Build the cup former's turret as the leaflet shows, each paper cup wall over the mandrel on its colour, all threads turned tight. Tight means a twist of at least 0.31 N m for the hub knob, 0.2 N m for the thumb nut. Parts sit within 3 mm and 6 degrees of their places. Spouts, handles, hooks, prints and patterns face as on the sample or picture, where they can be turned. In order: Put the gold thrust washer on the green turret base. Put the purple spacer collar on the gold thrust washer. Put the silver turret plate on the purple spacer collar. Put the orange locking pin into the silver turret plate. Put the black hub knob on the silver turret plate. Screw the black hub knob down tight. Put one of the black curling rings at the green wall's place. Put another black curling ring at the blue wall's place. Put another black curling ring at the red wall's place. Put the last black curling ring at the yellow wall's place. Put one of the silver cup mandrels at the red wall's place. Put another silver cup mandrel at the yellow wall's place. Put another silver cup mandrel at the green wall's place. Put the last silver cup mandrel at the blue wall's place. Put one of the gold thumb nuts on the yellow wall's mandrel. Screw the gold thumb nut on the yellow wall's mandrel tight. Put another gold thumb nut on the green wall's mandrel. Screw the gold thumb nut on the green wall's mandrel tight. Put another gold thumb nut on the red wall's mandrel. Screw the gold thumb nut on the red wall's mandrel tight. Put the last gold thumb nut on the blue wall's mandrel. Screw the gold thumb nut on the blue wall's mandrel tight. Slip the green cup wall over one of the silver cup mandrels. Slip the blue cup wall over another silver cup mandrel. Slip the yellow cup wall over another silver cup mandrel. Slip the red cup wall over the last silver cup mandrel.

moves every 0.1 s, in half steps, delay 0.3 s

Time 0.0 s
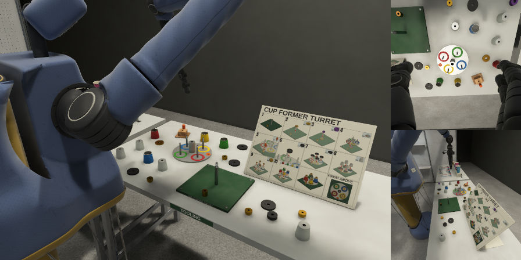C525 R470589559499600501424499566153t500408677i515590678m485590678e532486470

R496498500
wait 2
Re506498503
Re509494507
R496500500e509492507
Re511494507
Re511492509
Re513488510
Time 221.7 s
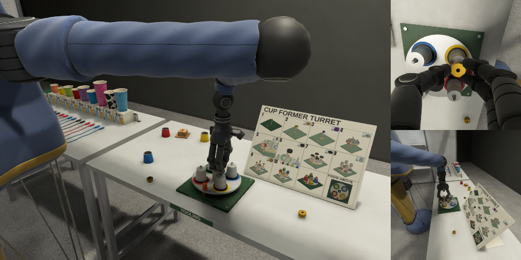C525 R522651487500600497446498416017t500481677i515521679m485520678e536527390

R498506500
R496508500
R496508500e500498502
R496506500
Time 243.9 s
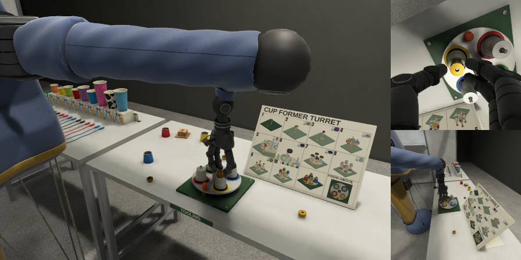C525 R522654485500600500441500581031t500473676i515526678m485526678e535531385

R498496504500402500500
R498498502500402498500
R496498501500404498500e501492504
R496496503500404500500
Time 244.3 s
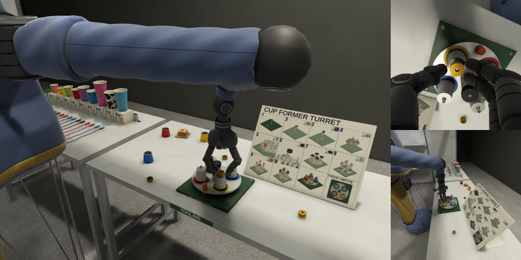C525 R522654485500600500403500523031t500473676i515526678m485526678e535530386

R495494505500404500500
R496498501500404500500
R496498500500404500500
R496498500500402500500e500496498
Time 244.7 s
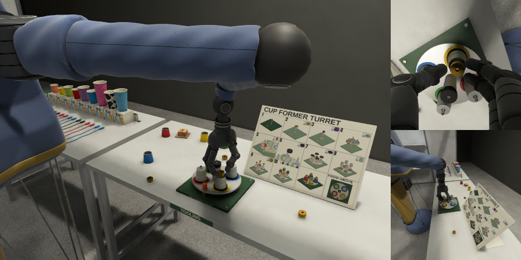C525 R522654486500600500412500453031t500473676i515526678m485526678e535529387

R494498501500402500500
R494496501500404500500
R492498499500404500500e500498500
R494498499500402500500e502492500
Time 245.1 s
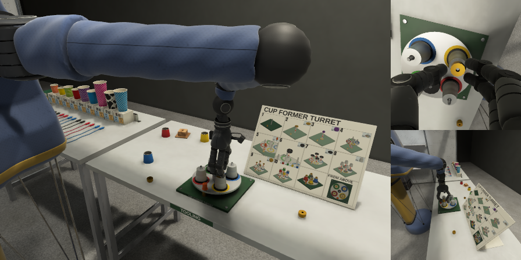C525 R522654486500600500464500407031t500473676i515526678m485526678e535529388

R494498497500402500500
R496498498500404500500
R497498496500404500500e499494496
R496496498500404500500
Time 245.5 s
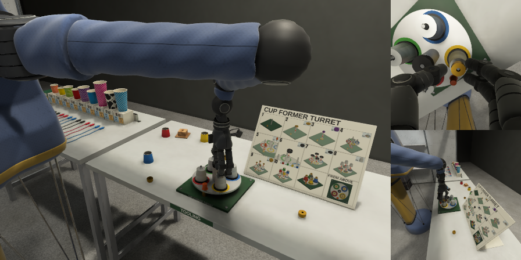C525 R521654486500600500534500406031t500473676i515526678m485526678e536528389

R494496497500402500500
R494498497500404500500
R496498498500436500500
R498498498500474500500
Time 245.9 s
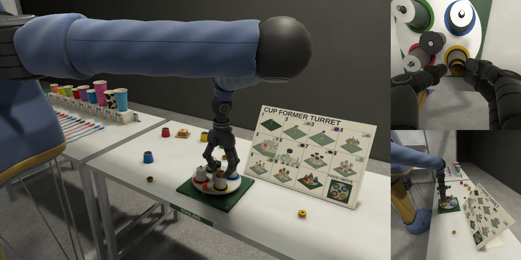C525 R520655486500600500587500451031t500473676i515526678m485526678e536527389

hold
hold
R496496500500502500500t500501500i500498500m500497500
R496496500500504500500t500504500i500496500m500495500
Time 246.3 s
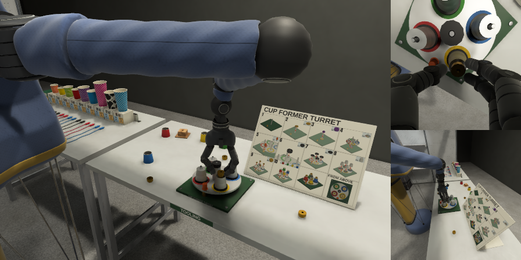C525 R520655485500600500600500497031t500473676i515526678m485526678e535527388

R498496500500506500500i500495500m500495500
R498496500500506500500t500504500i500495500m500495500
R496496500500512500500t500504501i500495500m500495500
R496498501500526500500t500504501i500501500m500498500e500498498
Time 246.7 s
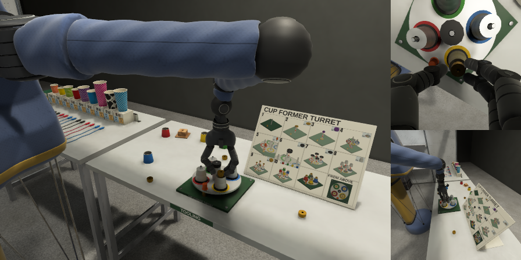C525 R520655485500600500600500496028t500474676i515524678m485524678e535527388

R496498501500554500500t500504501i500501500m500500499
R496498501500582498500t500505498i500495498m500494498
R498498502500594498500t500516493i500485495m500484495
R500496502500598500500t500526487i500476491m500475491
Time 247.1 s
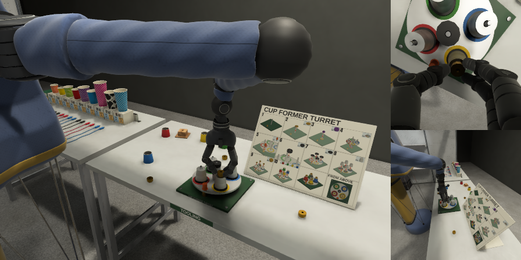C525 R520655485500600500599500485020t500479677i515521678m485521679e535527388

R500496502500598500500t500529485i500474490m500474489
R498496502500598500500m500474489
R498496502500598500500t500529484
R498496500500596498500t500529485
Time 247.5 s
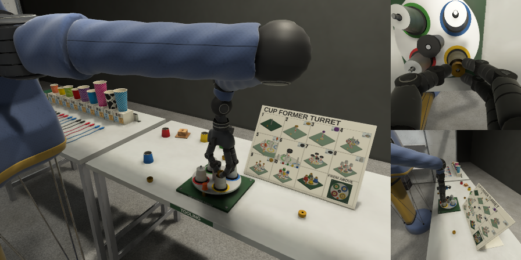C525 R521655486500600500569500428016t500481676i515520678m485520678e535528388

R498496500500596498500e502488498
R498496500502598500500
R500496500502598500500
R498496498500598500500
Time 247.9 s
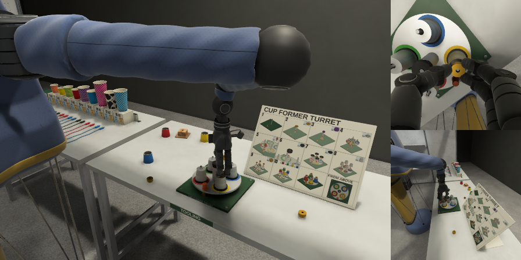C525 R521655486500600500505500400015t500482676i515519678m485519678e535530388

R498496498500598500500e500502500
R498496498500598500500
R496496498500598500500
R496496498500598498500
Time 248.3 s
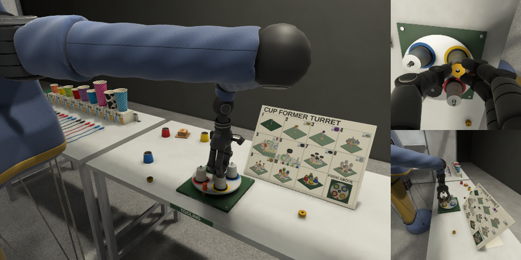C525 R522655486500600500438500422015t500482676i515519678m485519678e535530387

R496496498500598498500e499506494
R496496498500598500500
R496496498500598500500e499502494
R494498497500598500500
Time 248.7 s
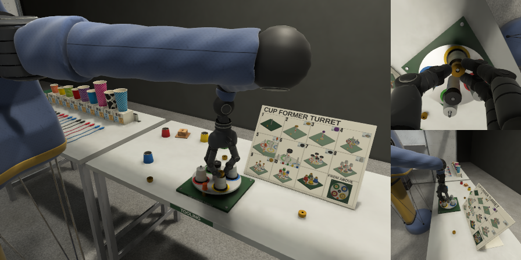C525 R522655485500600500402500483015t500481676i515519678m485519678e535531387

R494496497500596500500
R494496499500598500500e499506494
R494496499500598500500
R494496499500598500500e500500500
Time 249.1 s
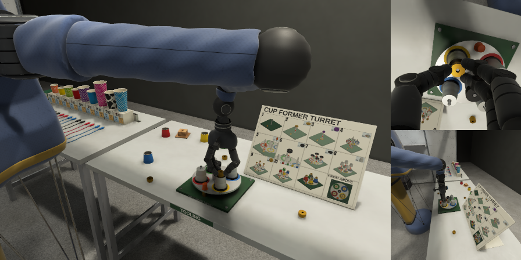C525 R522655485500600500415500552015t500481676i515519678m485519678e535531386

R494496499500598500500
R494496499500598500500
R492496501500598500500
R492496501498600500500e500506500
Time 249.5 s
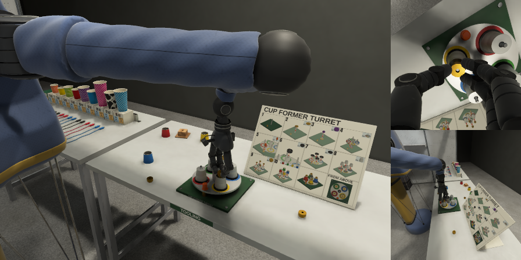C525 R522655484500600500470500595015t500481676i515518678m485519678e535532385

R494496503498600500500e501504506
R496496500500492500500
hold
hold
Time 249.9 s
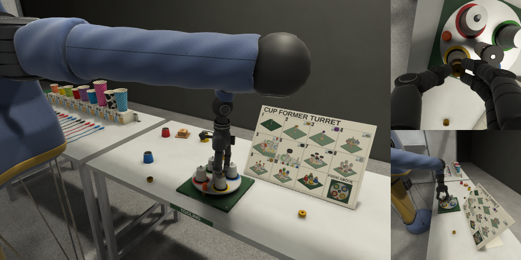C525 R521655484500600500540500592015t500481676i515518678m485519678e535533385

hold
hold
R496496500500502500500
R496496500500506500500
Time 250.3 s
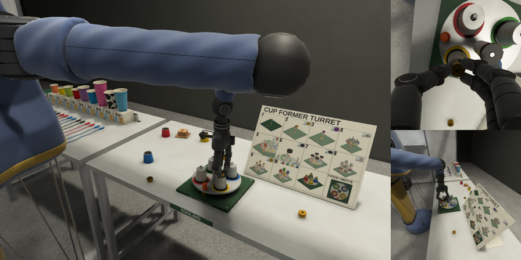C525 R521655484500600500537500593015t500481676i515518678m485519678e535533385

R496496500500510500500
R496496500500514500500
R496496500500514500500
R496496500500512500500
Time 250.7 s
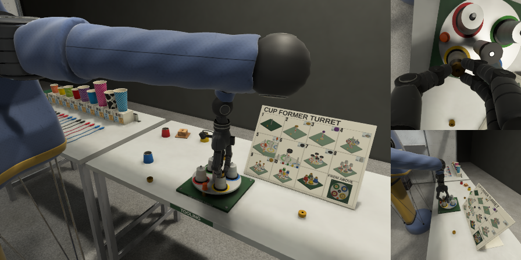C525 R521655484500600500541500591015t500481676i515518678m485519678e534533385

R496496500500508500500
hold
hold
R496496500500504500500
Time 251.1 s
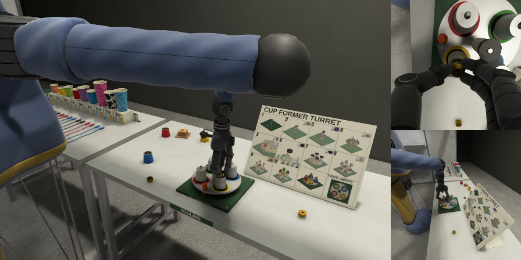C525 R521655484500600501549500587015t500481676i515518678m485519678e534534384

R496496500498508500500
R496496500498518500500
R496496500500528500500
R496496500500534500500
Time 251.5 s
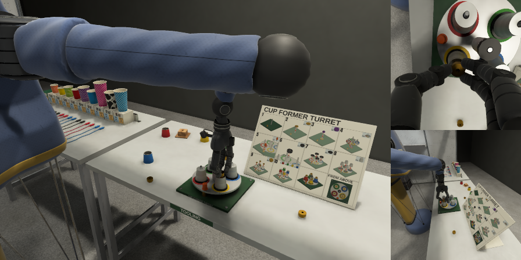C525 R521655484500600501551500586015t500481676i515518678m485519678e534534384

R498496500500492500500
hold
hold
hold
